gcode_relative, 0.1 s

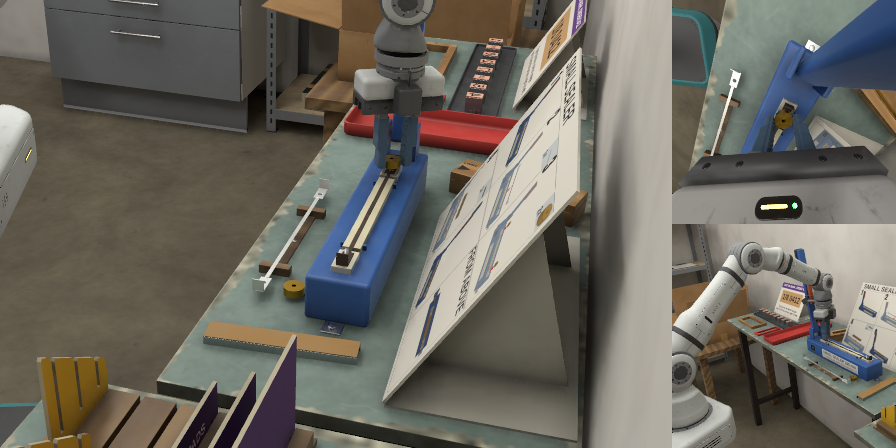R 705 -78 89, -1 0 -100, 98 19 -1, 26. Base. Camera 506 -1198 592, 10 88 -47, 100 -9 4

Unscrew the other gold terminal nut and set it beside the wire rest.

G91 G1 X0.0 Y0.1 Z0.0 A-0.4 B0.1 C-7.2 S40.6
